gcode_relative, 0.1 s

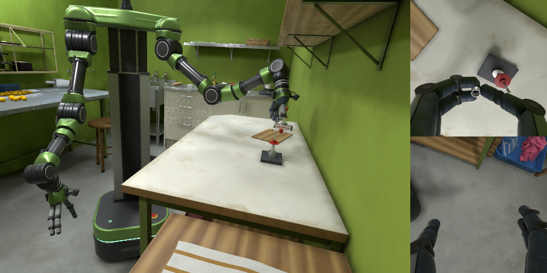R 564 -246 585, 29 20 -94, 95 -21 24, 126, tips 0 -75 146, 12 74 147, -12 74 147. L 581 651 1011, -3 0 -100, 98 -17 -3, 2, tips 0 10 130, 12 -9 131, -12 -8 131. Base. Camera 1463 39 1236, -91 28 -30, 28 96 7

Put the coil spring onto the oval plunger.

T2 G91 G1 X13.8 Y-9.6 Z0.0 A0.0 B0.0 C0.0 S0.0
